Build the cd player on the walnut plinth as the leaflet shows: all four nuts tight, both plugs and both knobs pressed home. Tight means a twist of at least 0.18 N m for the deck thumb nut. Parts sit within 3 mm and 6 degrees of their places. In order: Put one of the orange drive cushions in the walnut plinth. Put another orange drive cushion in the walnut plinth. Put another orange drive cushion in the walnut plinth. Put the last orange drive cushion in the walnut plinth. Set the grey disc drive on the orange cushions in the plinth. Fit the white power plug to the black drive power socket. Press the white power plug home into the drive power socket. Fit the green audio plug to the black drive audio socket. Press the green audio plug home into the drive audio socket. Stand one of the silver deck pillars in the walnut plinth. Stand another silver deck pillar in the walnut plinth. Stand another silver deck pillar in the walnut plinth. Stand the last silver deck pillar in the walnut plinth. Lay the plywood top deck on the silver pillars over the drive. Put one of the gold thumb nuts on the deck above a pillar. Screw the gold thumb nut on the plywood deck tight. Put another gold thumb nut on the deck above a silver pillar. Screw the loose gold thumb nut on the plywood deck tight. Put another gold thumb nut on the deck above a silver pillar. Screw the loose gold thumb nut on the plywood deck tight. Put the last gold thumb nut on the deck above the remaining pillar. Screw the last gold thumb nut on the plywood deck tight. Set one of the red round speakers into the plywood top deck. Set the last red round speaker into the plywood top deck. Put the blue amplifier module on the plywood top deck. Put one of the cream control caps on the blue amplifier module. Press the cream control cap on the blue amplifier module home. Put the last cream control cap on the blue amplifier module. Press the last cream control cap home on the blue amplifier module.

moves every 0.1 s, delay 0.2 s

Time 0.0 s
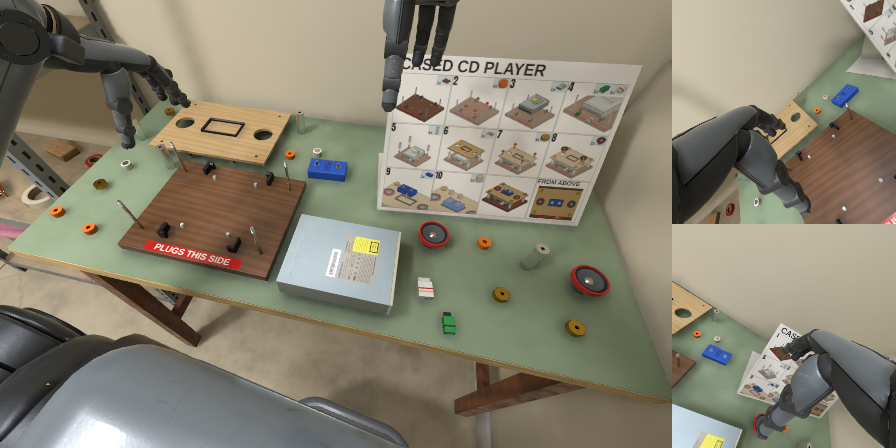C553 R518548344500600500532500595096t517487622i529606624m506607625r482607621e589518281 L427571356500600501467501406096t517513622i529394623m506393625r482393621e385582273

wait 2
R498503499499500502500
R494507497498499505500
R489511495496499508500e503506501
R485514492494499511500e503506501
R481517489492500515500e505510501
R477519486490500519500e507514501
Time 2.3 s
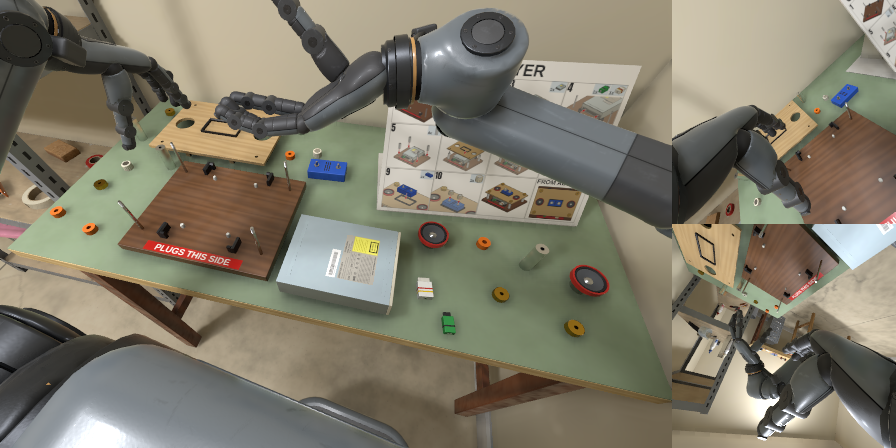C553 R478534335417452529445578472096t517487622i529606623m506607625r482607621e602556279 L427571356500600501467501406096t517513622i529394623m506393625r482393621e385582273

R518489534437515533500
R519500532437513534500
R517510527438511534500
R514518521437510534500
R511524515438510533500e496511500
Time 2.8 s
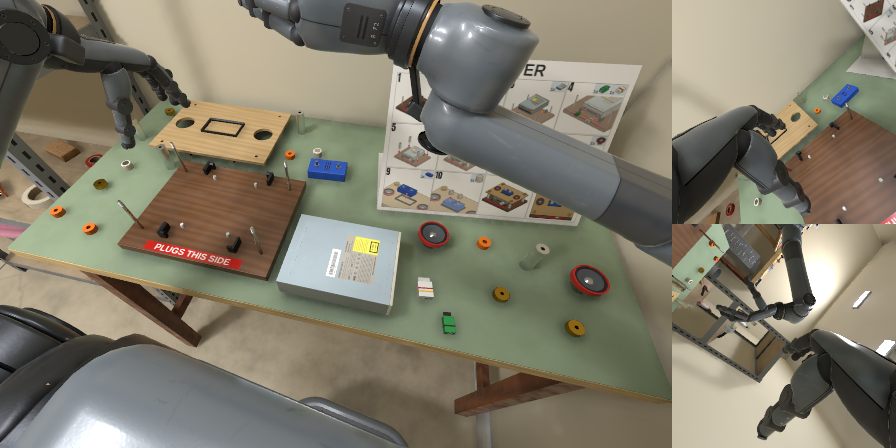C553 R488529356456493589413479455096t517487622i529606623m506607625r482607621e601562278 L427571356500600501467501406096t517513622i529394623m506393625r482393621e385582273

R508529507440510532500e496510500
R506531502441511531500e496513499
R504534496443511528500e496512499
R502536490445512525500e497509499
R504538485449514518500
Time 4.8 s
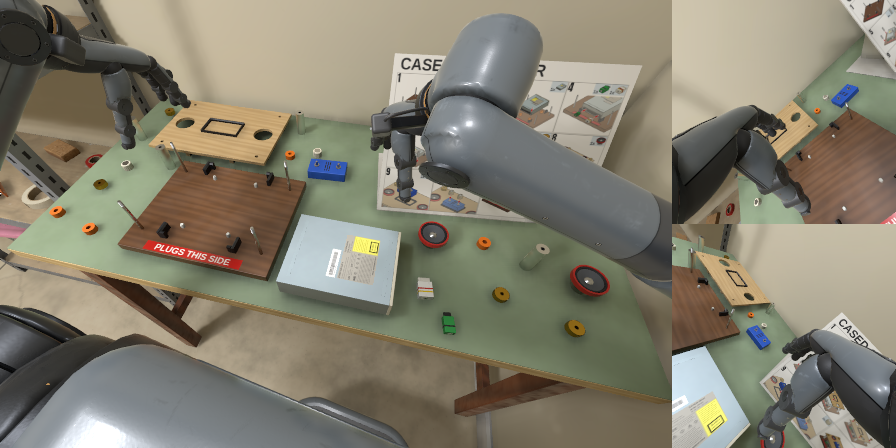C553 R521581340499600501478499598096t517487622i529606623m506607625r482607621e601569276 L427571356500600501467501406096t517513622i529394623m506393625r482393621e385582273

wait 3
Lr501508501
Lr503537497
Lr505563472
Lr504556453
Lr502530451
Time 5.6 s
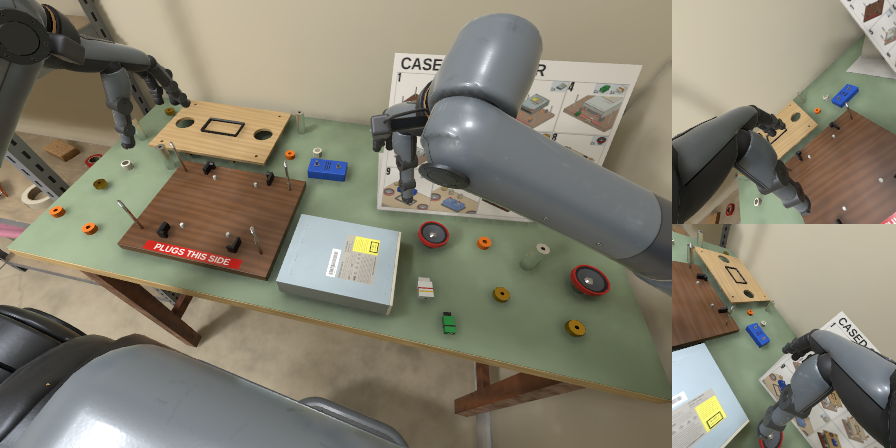C553 R521582340500600500479500598096t517487622i529606623m506607625r482607621e602569276 L427571356500600501467501406096t517513622i529394623m506393625r484416621e385582273

Lr500507470
Lr500500489
Lr500500496
L494506501500499500500t500495501i499505501m500506500
L484517504500496500500t500489502i499511501m500511500
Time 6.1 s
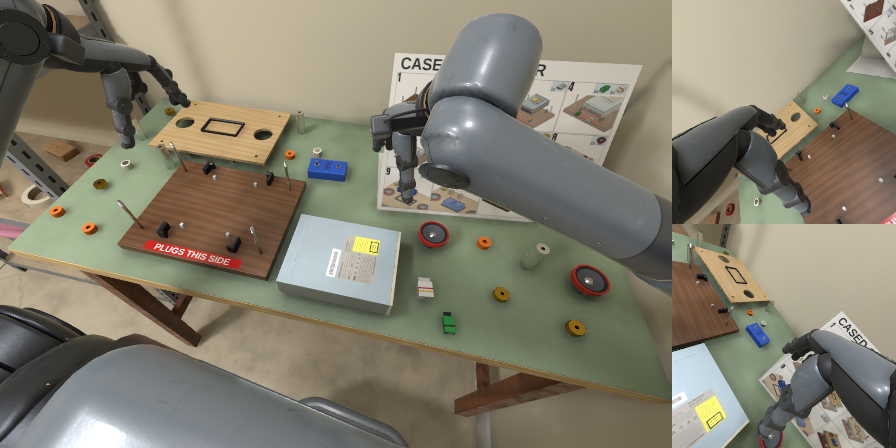C553 R521582340500600500479500598096t517487622i529606623m506607625r482607621e602569276 L427571356500600501467501406096t517513622i529394623m506393625r487460568e385582273

L475527505500493500500t500487502i499511501m500512500
L471535504500490500500t500488501i499512500m500512500
L469539500500488500500i499512500m500512500
L470540496500487501500i499512500m500512500
L474537493500487501500t500497498i499512500m500512500
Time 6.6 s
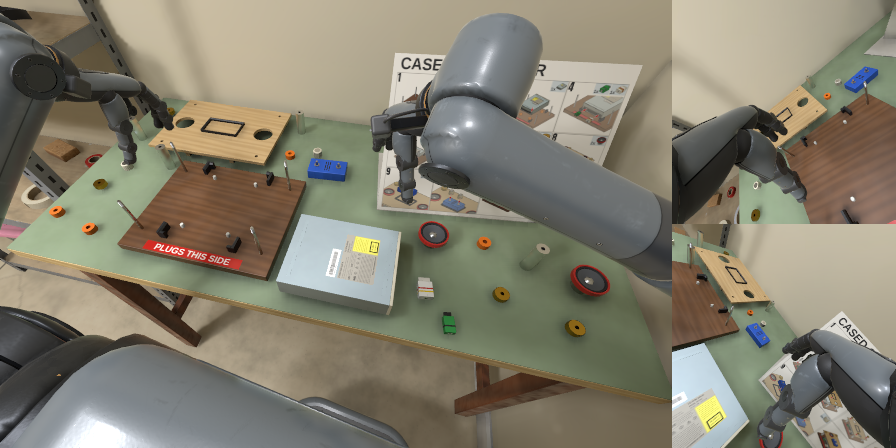C553 R521582340500600500479500598096t517487622i529606623m506607625r482607621e602569276 L416584357500600501479501402074t517499626i528409625m506407625r487460567e386587266

L478533492500488500500t500492499i499512500m500512500
L485522493500492500500t500489500i500505500m500505500
L494510497500496501500t500488500i500505500m500505500
L499502499t500499500i500501500m500501500
Lt500488499i499509499m500508499r500500498
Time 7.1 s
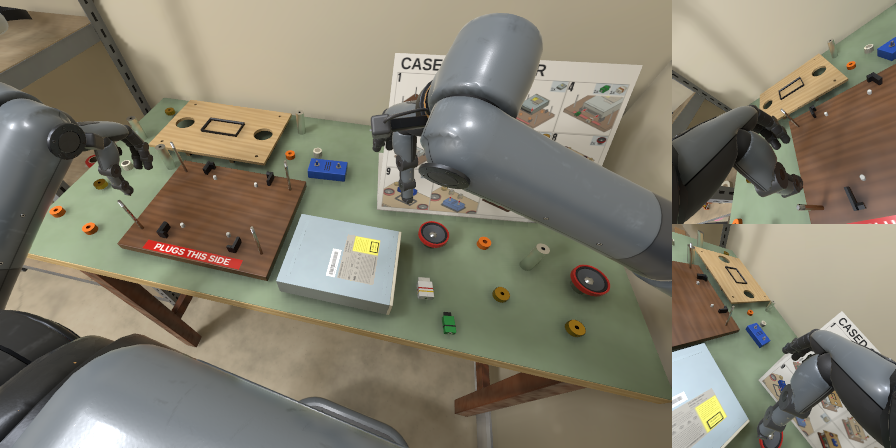C553 R521581340500600500479500598096t517487622i529606623m506607625r482607621e602569276 L404600354500600501498501400048t517489624i526424625m506423625r487460567e390595252

Lt500499500i500501500m500502500r500500499
Lt500495500r500499500
R500499500 Lr500500501
R500496500e500497500 L501497500e499495500
R500491500e500491500 L500491500e499489500
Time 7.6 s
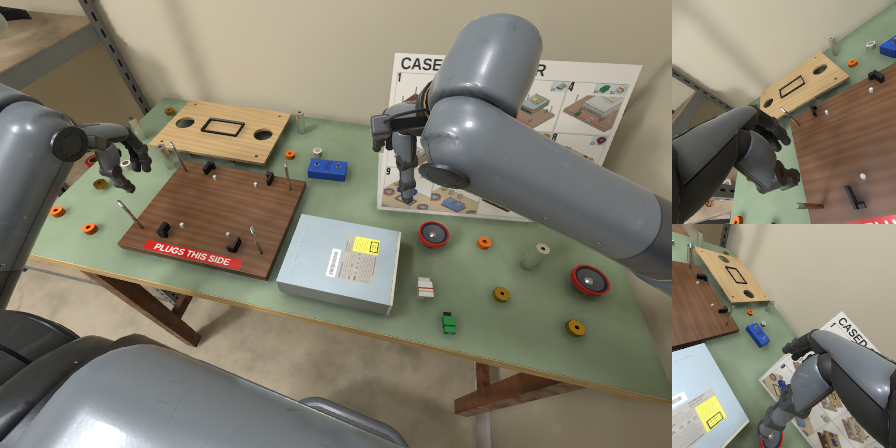C553 R521581340500600500479500598096t517487622i529606623m506607625r482607621e602569276 L404600354499600501499501400038t517481624i526427625m506427624r487460566e390595251

R500485500e500485500 L500484500e500484500
R500479499e500480500 L500479500e500480501
R500475499e499477501 L500475500e499478502
R500475500e499477501 L500475500e499478502
R500477500e500478501 L500476500e500479501
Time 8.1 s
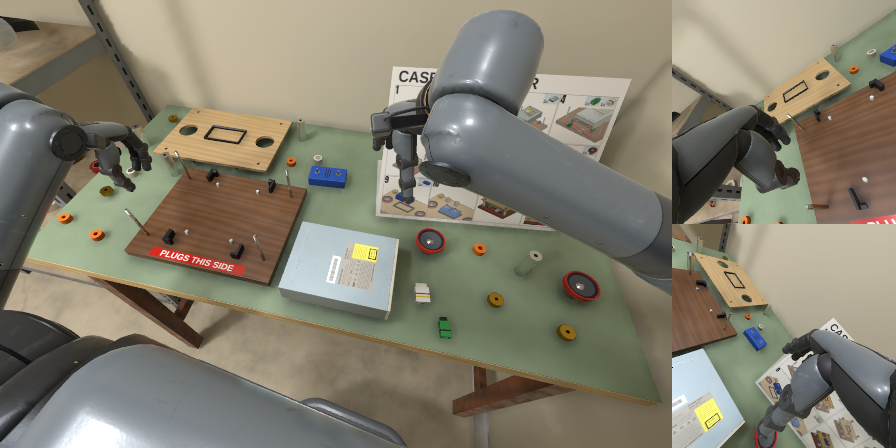C553 R521581340500600500479500598096t517487622i529606623m506607625r482607621e601570276 L404599354499600501499501400037t517481624i526427625m506427625r487460567e390596252

R500478500e500479500 L500478500e500479500
R501479500e500479500 L500479500e500479500
R501480500e500480500 L500480499e500479500
R500481500e500480500 L500481499e500480499
R500481500e500481500 L500481500e500480500
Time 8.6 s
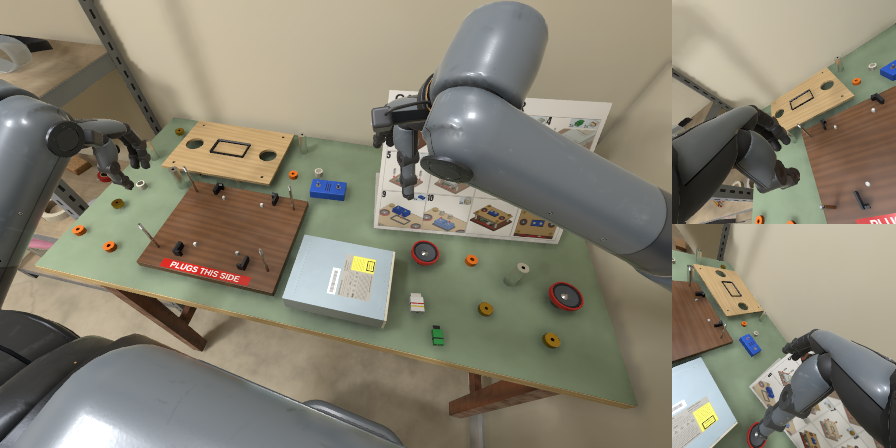C553 R521580340500600500479500598096t517487622i529606623m506607625r482607621e601569277 L404598354499600501499501400037t517481624i526427625m506427625r487460567e389595252

R500481500e500481500 L500481500e500480500
R500481500e500480500 L500480500e500480500
R500481500e500480500 L500481500e500481500
R500481500e500481500 L500481500e501481500
R500480500e500480500 L500480500e501480500
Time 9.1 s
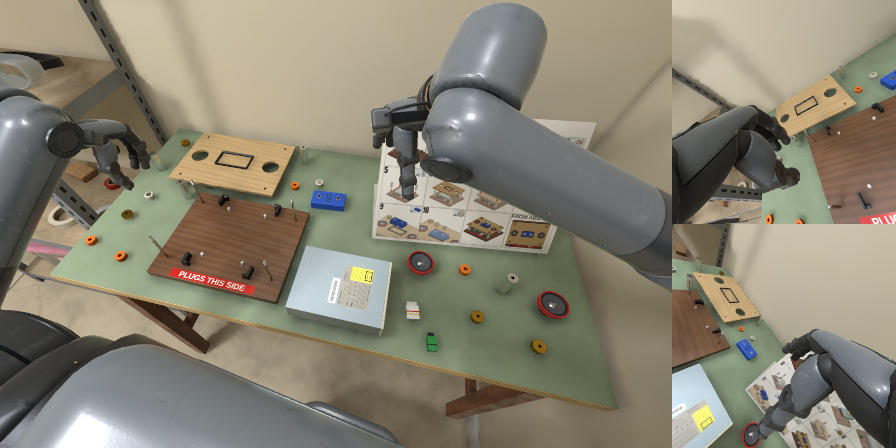C553 R521580340500600500479500598096t517487622i529606623m506607625r482607621e601569276 L404598354499600501499501400037t517481624i526427625m506427625r487460567e389595252

R500482499e500481499 L500482500e501480499
R500486499e501483498 L500486500e501482497
R500493500 L500493499e501489498
hold
hold
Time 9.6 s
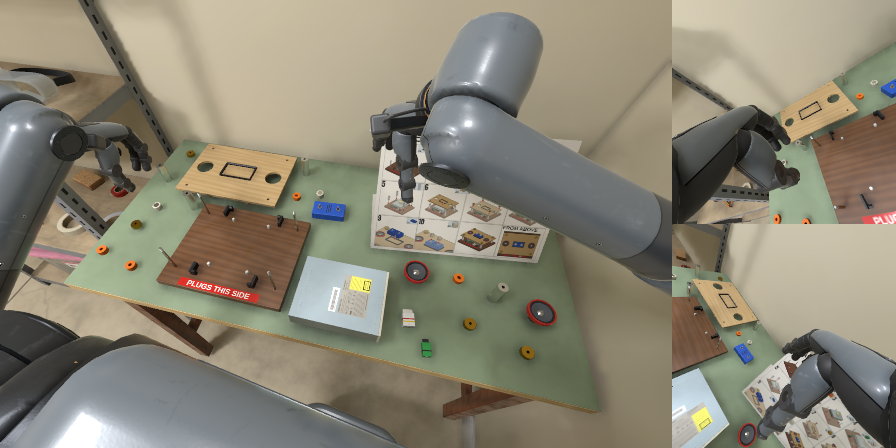C553 R521582340500600500479500598096t517487622i529606623m506607625r482607621e601570276 L404600354499600501499501400037t517481624i526427625m506427625r487460567e390595252

hold
hold
L499501499500499500500
L491514495500495500500
L481528490500489500500
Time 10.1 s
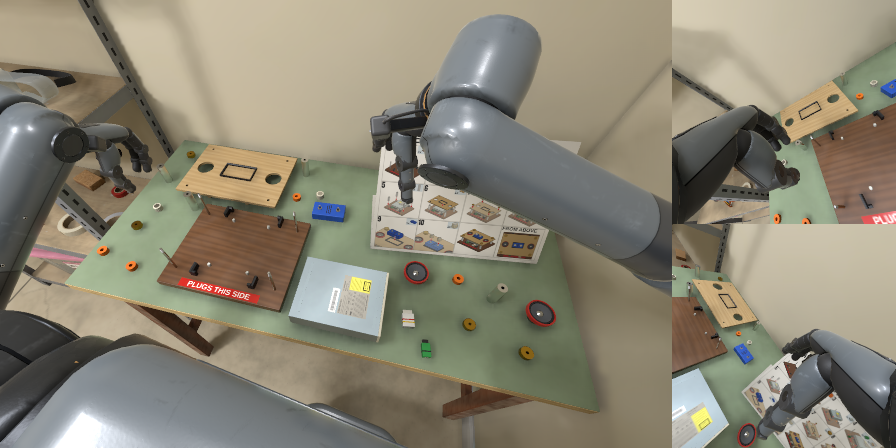C553 R521582340500600500479500598096t517487622i529606623m506607625r482607621e602569276 L404600354499600501499501400037t517481624i526427625m506427625r487460567e390595251

L474537487500486500500
L471541485500486500500
L471543484500486500500
L472543485500487500500
L472544484500488500500
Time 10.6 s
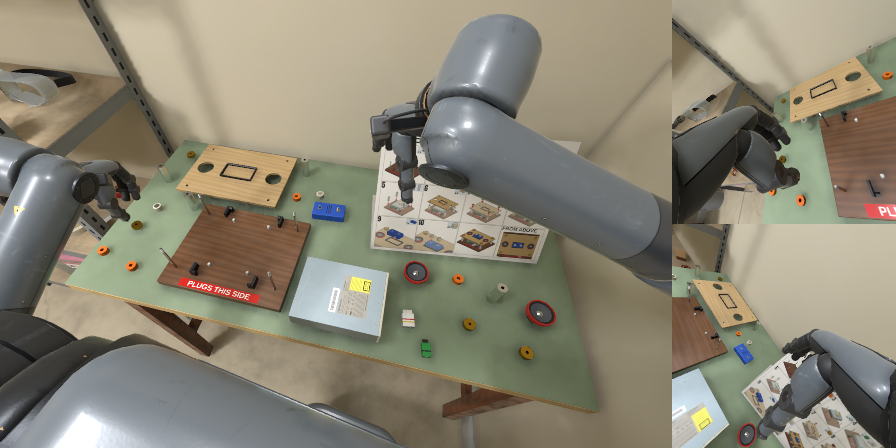C553 R521582340500600500479500598096t517487622i529606623m506607625r482607621e602569276 L392618348500600500520500402037t517481624i526427625m506426625r487460567e395600240

L473544484500489500500
L475544485500490500500
L477544486500492501500
L483541489500494501500
L489534492500496500500
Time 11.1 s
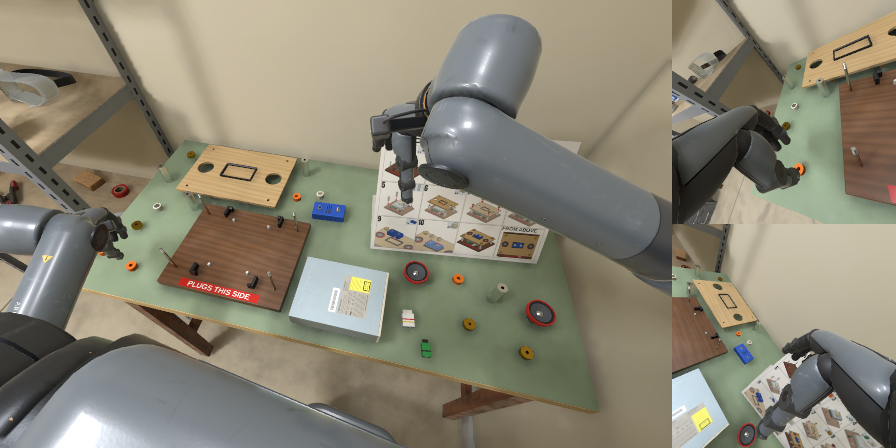C553 R521582340500600500479500598096t517487622i529606623m506607625r482607621e602569276 L378642340501600500540500408037t517481624i526427625m506426625r487460567e404605230

L495519496
L499506499
L500500500
hold
hold
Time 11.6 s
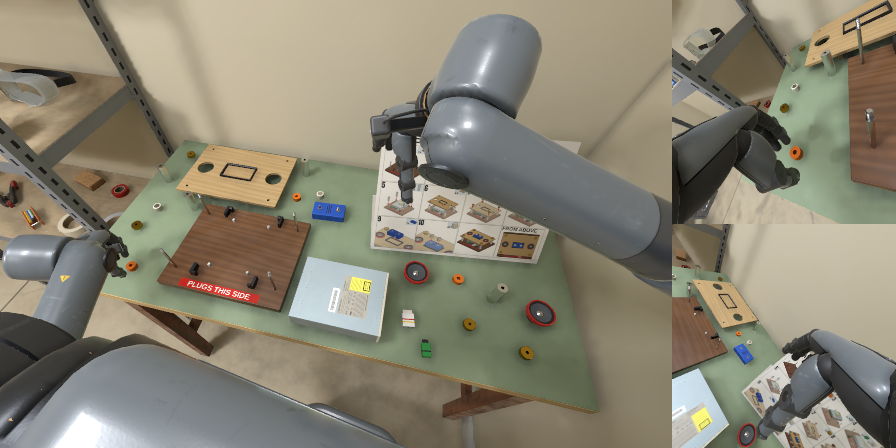C553 R521582340500600500479500598096t517487622i529606623m506607625r482607621e601569276 L373654337501600500544500410037t517481624i526427625m506426625r487460567e409608228

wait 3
L497511509
L495522516
L496526513
L498524506
L500514502
hold
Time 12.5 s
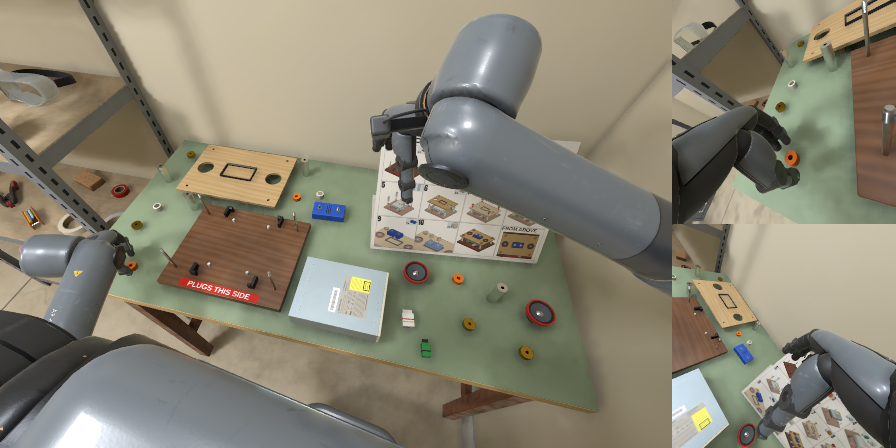C553 R521582340500600500479500598096t517487622i529606623m506607625r482607621e602569276 L372661342501600500544500410037t517481624i526427625m506426625r487460567e409610234

hold
R500500500
L500501500499500500500t500497500i500503500m500503500
L500500499t500495500i500505500m500505500
L500498499t500495500m500505500
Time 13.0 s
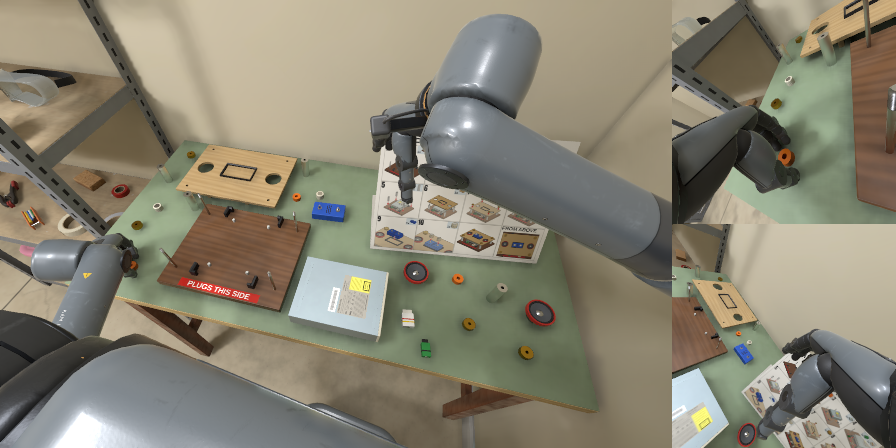C553 R521582340500600500479500598096t517487622i529606623m506607625r482607621e601569276 L372665343500600501544500410037t517481624i526427625m506426625r487460567e410611235

Lt500495500i499506500m500505500
Lt500496500i499505500m500505500
L500500500t500496500i499505500m500505500
Lt500496500i499506500m500505500
Lt500496500i499506500m500505500
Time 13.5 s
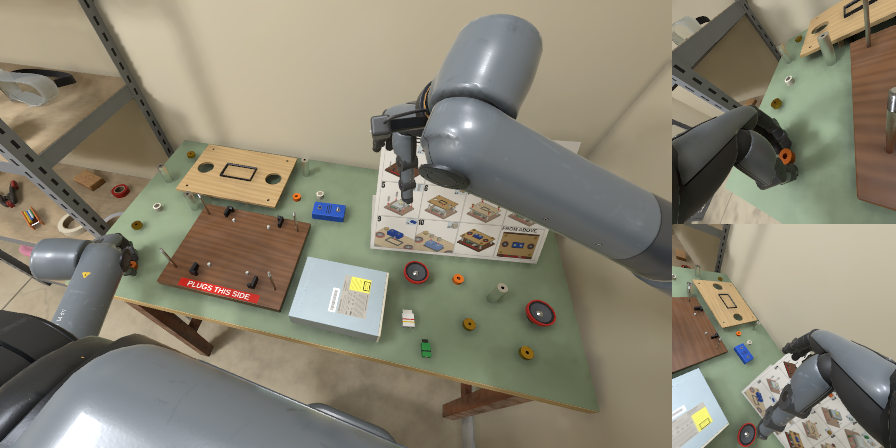C553 R521582340500600500479500598096t517487622i529606623m506607625r482607621e602569276 L372664342501600500544500410024t517474624i525433625m506433625r487460567e409610235

L500500500t500496500i499506500m500505500
Lt500497499i500502499m500501499
L500501500t500492497i500503498m500502498r500500498
Lt501486496i500504498m500504498r500500497
Li500506498m500505498
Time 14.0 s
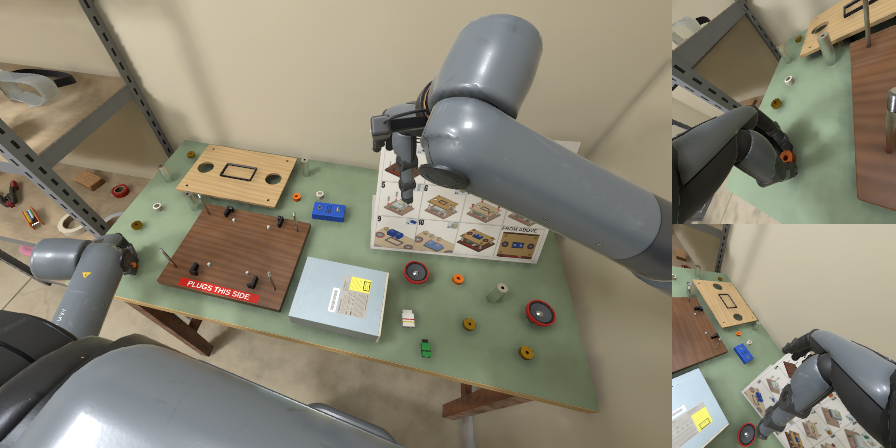C553 R521582340500600500479500598096t517487622i529606623m506607625r482607621e602569276 L372664342500600500544500410017t517472624i525439625m506438625r487460567e409610235

Lm500506498r500500497
Li499507498r500500497
L500498500
L504485501500502500500r500500497
L509471504500506500500
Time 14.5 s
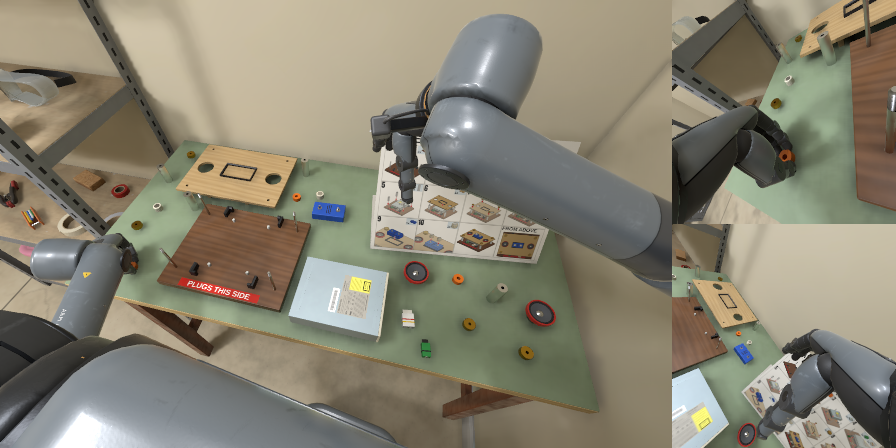C553 R521582340500600500479500598096t517487622i529606623m506607625r482607621e602569276 L372664342500600500544500410014t517470623i525439624m506438624r487460563e409611235

L520465509500511500500
L530467514500515500500t502488497r500499497e483488503
L537473519500515500500
L540479522500514499500
L544488521500512499500
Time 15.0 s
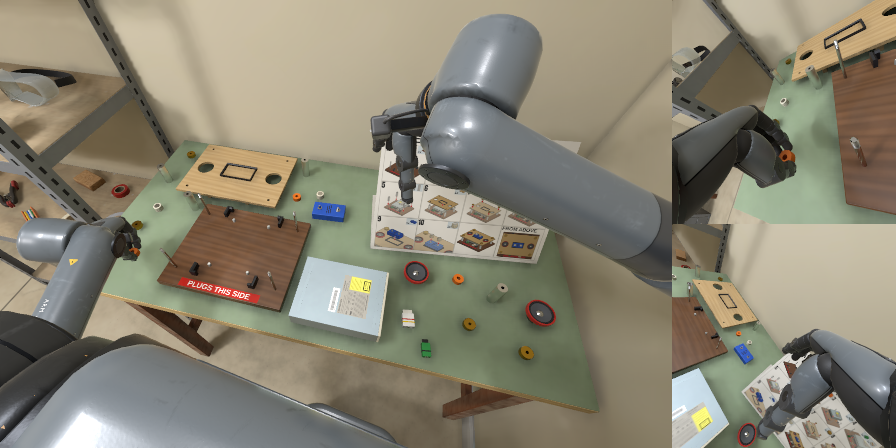C553 R521582340500600500479500598096t517487622i529606623m506607625r482607621e602569276 L382649347500600500528500404014t517470623i525439625m506438624r487459558e403606236

L546497515500511499500r500499499
L546504500500513499500
L544506484500515500500
L540507471500517500500
L535507466500517499500
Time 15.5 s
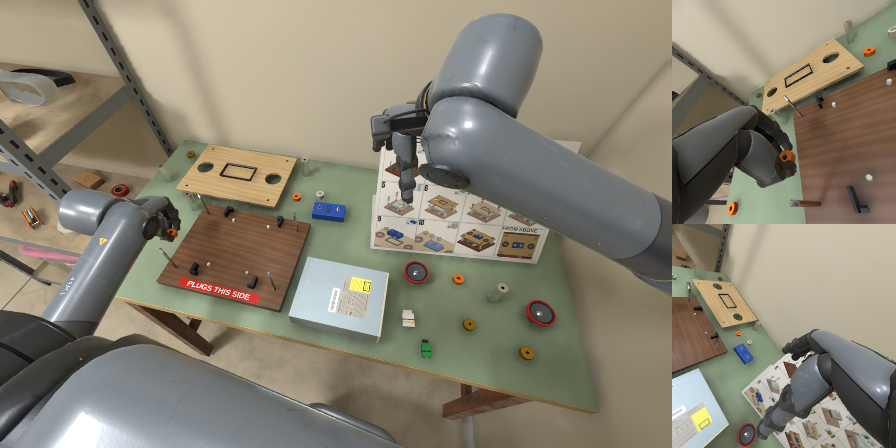C553 R521582340500600500479500598096t517487622i529606623m506607625r482607621e602569276 L404646354500600500507499400014t517470623i525439625m506438624r487458557e402607240

L527509469500514499500
L520510475500511499500
L511507486500507499500
hold
L500500500
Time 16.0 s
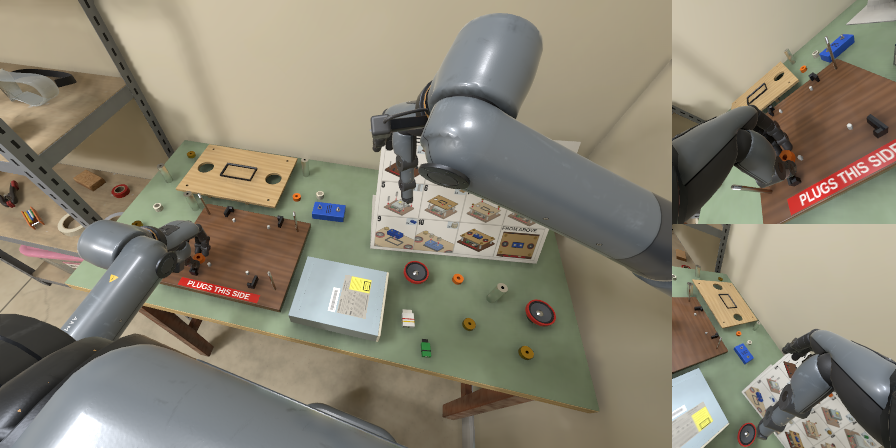C553 R521581340500600500479500598096t517487622i529606623m506607625r482607621e602569276 L421651339500600500479500402014t517470623i525439625m506438624r487458556e403602227

hold
hold
hold
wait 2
L502506504
L504512508501500501500
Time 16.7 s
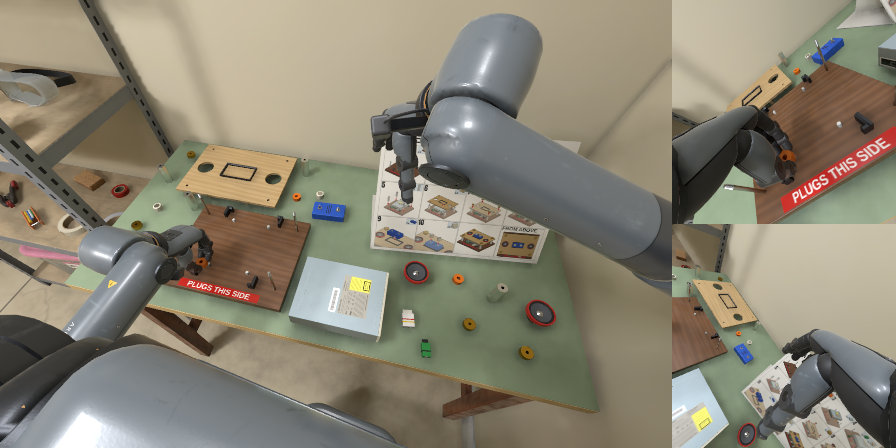C553 R521582340500600500479500598096t517487622i529606623m506607625r482607621e602569276 L422651337501600500477500403014t517470623i525439625m506438624r487458556e403602225

L503511508
L500508505
L499505503
L499504501
L500504500
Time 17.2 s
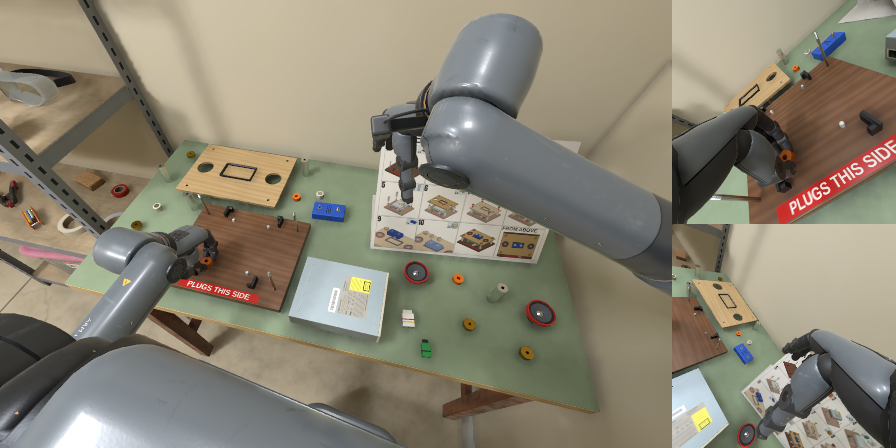C553 R521582340500600500479500598096t517487622i529606623m506607625r482607621e601569276 L423656340500600500477500403014t517470623i525439625m506438624r487458556e404604228

L500503500
L500502500
hold
hold
hold
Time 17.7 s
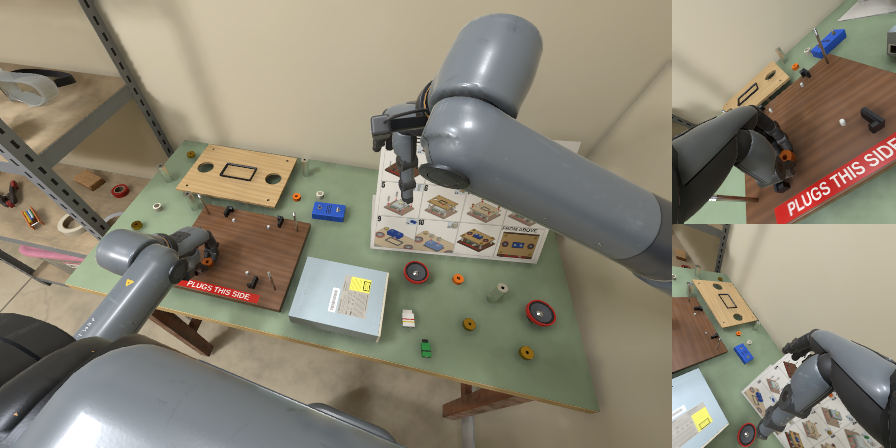C553 R521582340500600500479500598096t517487622i529606623m506607625r482607621e602569276 L423657341500600501477500403014t517470623i525439625m506438624r487458556e404604229

L500503499
L500506499
hold
L501501500
hold
hold
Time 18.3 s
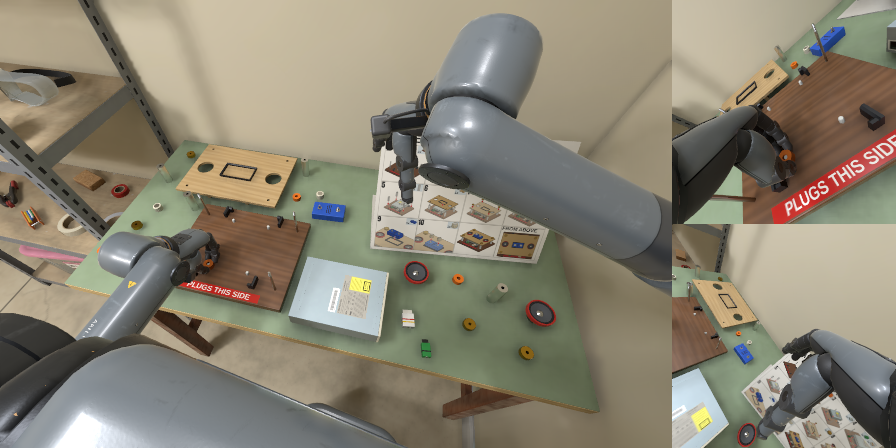C553 R521582340500600500479500598096t517487622i529606623m506607625r482607621e602569276 L422659341500600500477500403014t517470623i525439625m506438624r487458556e405605228

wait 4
Lt501494499i500503499m500503499
L500499500t499500500i500501500m500501500
Lt500501500i500499500m500499500
Lt500501500i500498500m500498500
Lt500501500i500497500m500497500
L500499500t500502500i500497500m500497500
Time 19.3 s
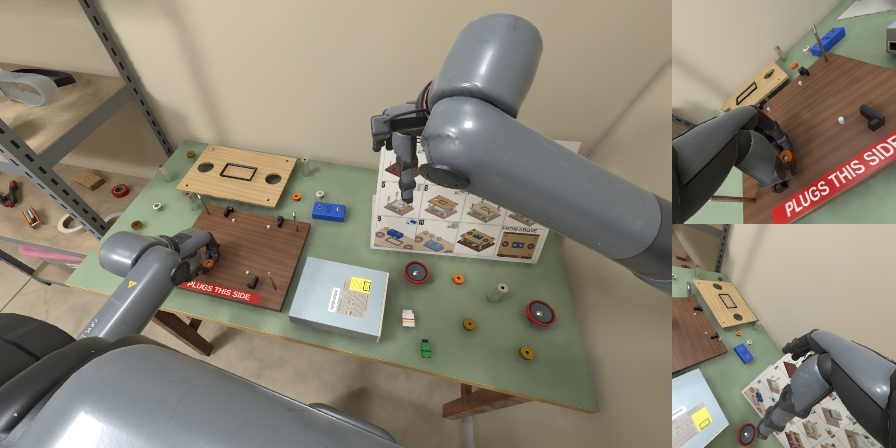C553 R521582340500600500479500598096t517487622i529606623m506607625r482607621e602569276 L423659341500600501477500403017t517472624i525438625m506437625r487458556e405605229

Lt500508500i501490500m500491500r500501504
L499497501r500501505
L496486505500498500500r500500506
L491475512500495500500i500497500r500501506
L481476524500491501500m500499500r500501505
